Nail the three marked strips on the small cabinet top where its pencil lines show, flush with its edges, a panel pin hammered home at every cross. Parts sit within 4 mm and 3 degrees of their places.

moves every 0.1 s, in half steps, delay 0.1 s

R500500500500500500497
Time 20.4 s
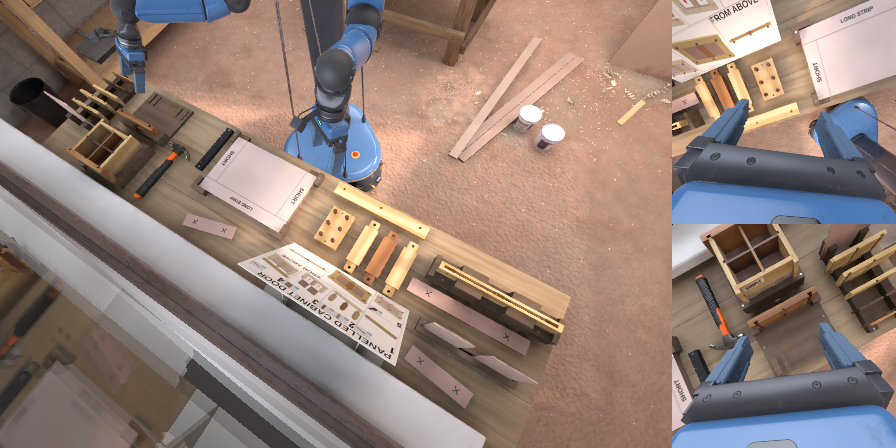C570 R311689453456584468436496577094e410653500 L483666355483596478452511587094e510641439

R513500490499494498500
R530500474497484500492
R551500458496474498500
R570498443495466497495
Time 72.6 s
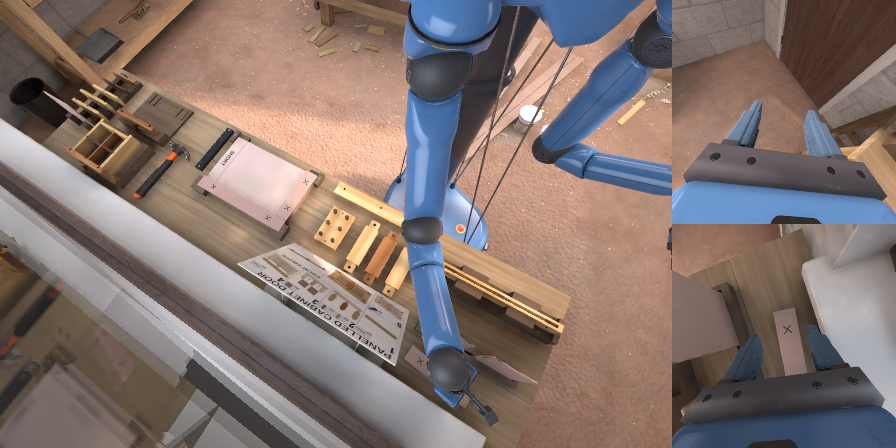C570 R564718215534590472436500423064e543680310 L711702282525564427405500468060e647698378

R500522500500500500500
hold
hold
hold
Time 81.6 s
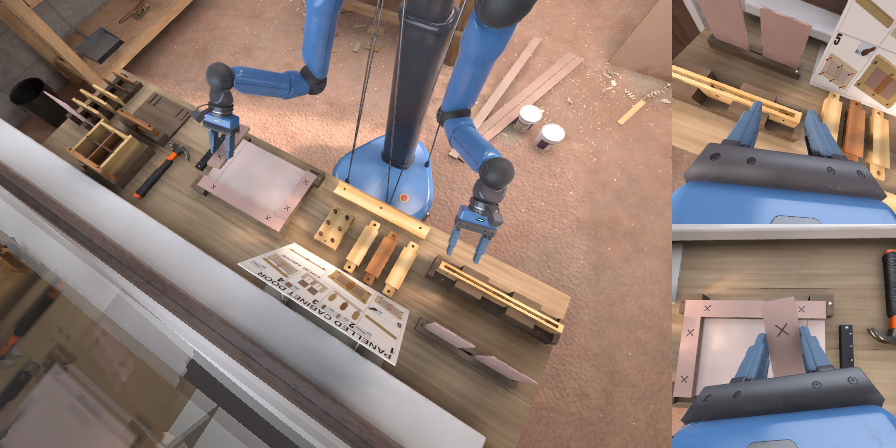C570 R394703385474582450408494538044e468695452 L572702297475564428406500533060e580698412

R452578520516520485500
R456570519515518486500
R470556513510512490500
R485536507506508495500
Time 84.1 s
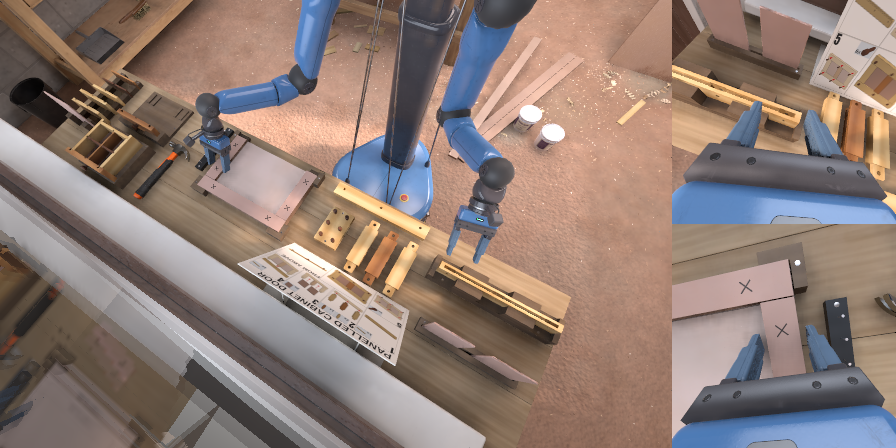C570 R378731392479591463414501552060e460692450 L572702297475564428406500533060e580698412

hold
R501476507498500501500
R500456520494500505490
R498460550483502511500
R499474580474502515481
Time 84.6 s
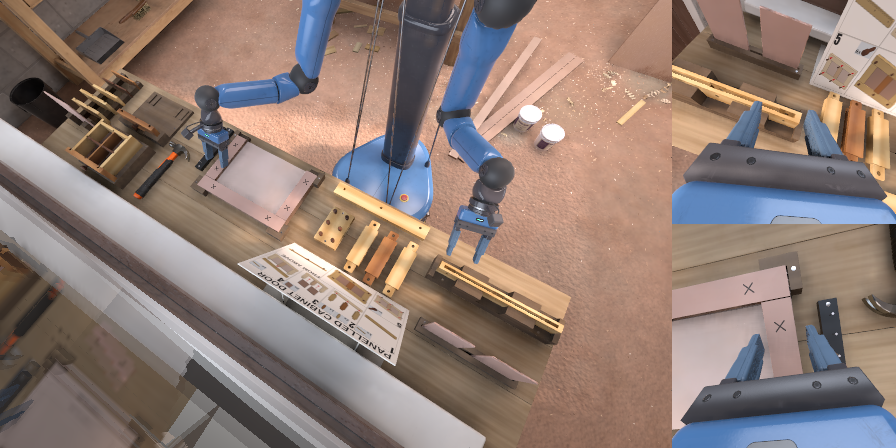C570 R378725395476588460414501552060e461693452 L572702297475564428406500533060e580698412

R498482595469500519500
R497486599470500521485
R497488596470502521500
R498492588471502518500
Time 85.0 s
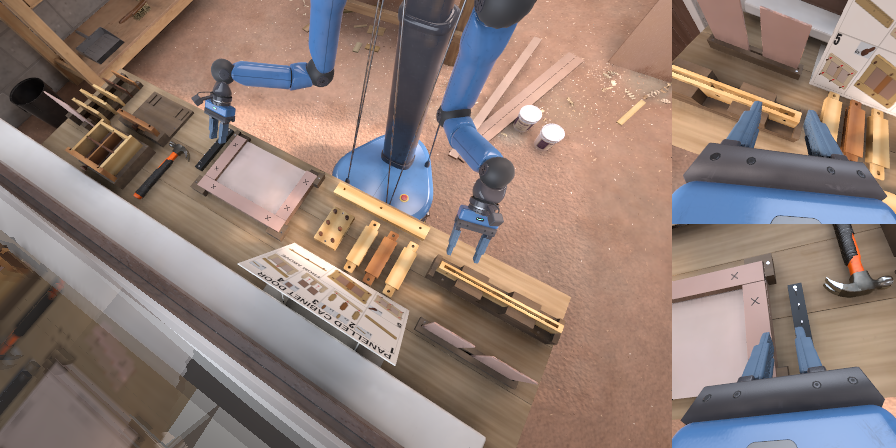C570 R377721417464573442415500552032e474697462 L572702297475564428406500533060e580698412

R499502564480502513500
R498512537489502509500
R498512517495500504500
R499504506498500501497
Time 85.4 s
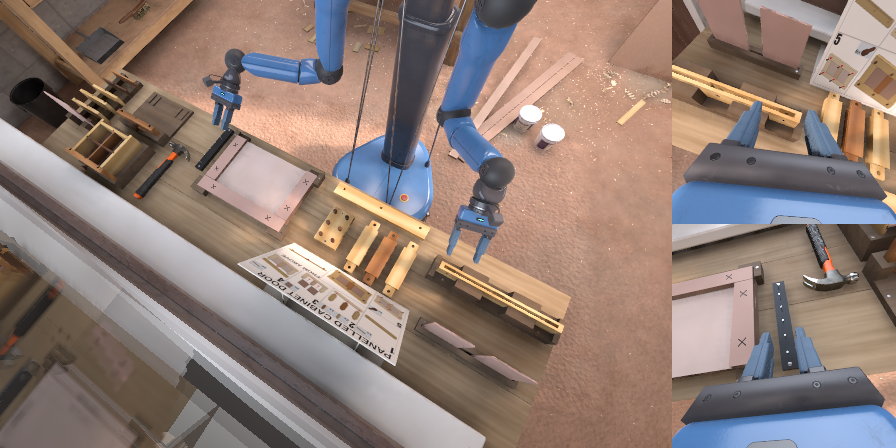C570 R377722429457560433415499553032e481698466 L572702297475564428406500533060e580698412

R500500500
hold
hold
hold
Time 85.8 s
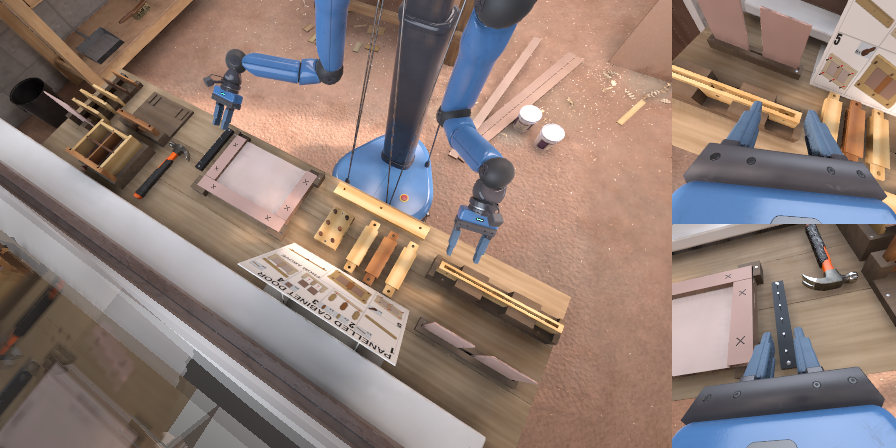C570 R377722429457560433415499553029e482698466 L572702297475564428406500533060e580698412

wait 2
R500518500499500498489
R501534502500498497500
R501534502
R501526502500500500500
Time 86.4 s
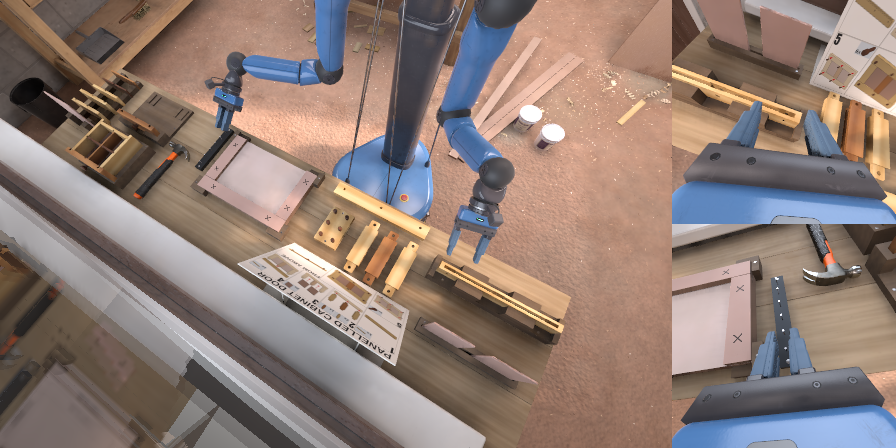C570 R377726429458560432415500553018e481698466 L572702297475564428406500533060e580698412

R503514500
R500504500
hold
R500498500500500500482
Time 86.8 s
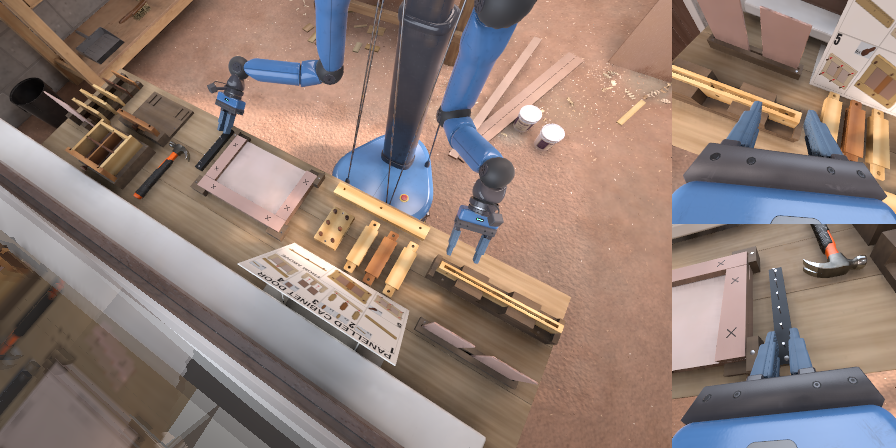C570 R377730429458560432415500553018e482698466 L572702297475564428406500533060e580698412

hold
hold
hold
hold
R500500500
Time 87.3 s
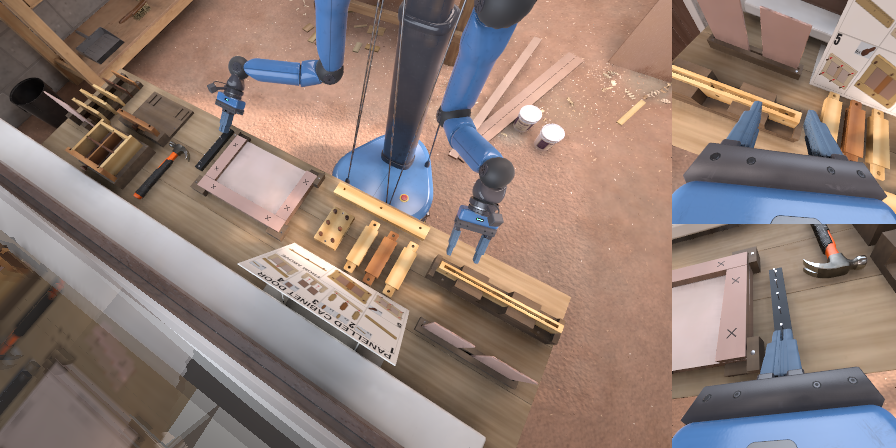C570 R378730429458560432415500553002e482698466 L572702297475564428406500533060e580698412

hold
hold
R500492500
R500484500
R500482500
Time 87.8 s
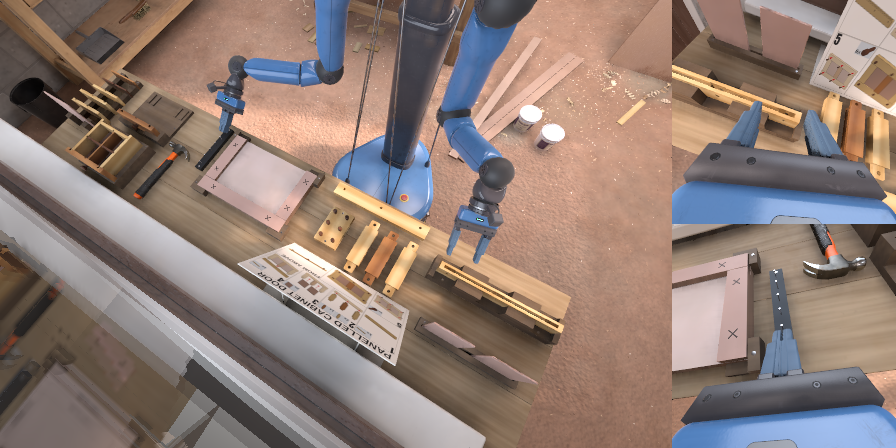C570 R378728429458560432415500553002e482698466 L572702297475564428406500533060e580698412

R500482500
R499472493
R499466483
R495472455
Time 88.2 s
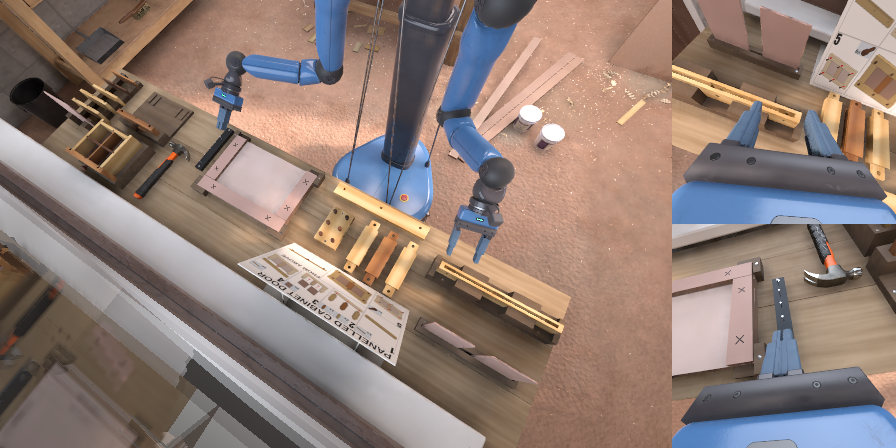C570 R377723428458560432415500553002e481698466 L572702297475564428406500533060e580698412

R492482428
R491490413501502502500
R491496411
R492496409500502503500
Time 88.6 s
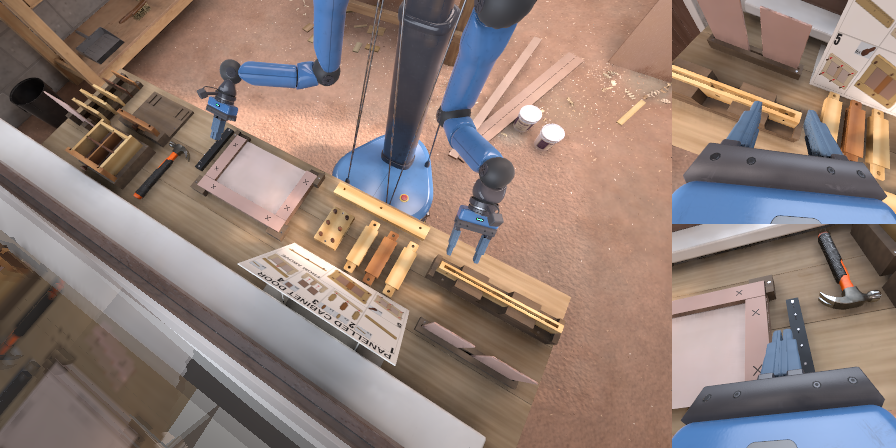C570 R376720412457561433415500553002e479698464 L572702297475564428406500533060e580698412

R491494411
R492496415501502502500
R494496424
R496498442
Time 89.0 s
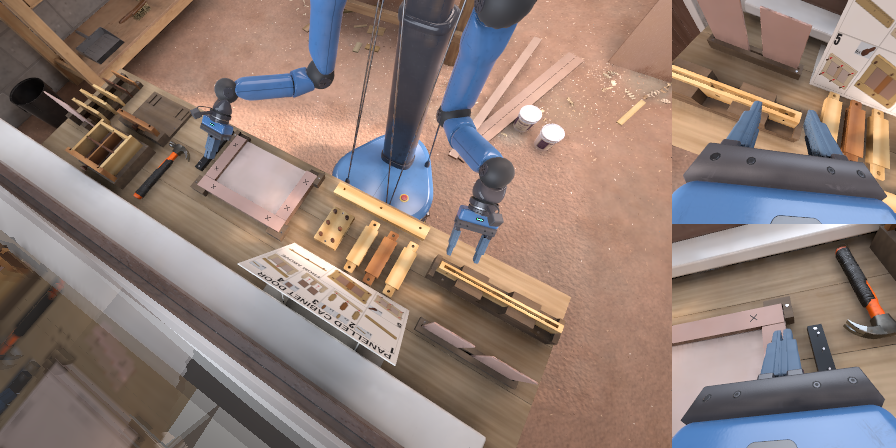C570 R374719392456561434416498555002e474697460 L572702297475564428406500533060e580698412

R498498461
R498498481
R499498496
hold
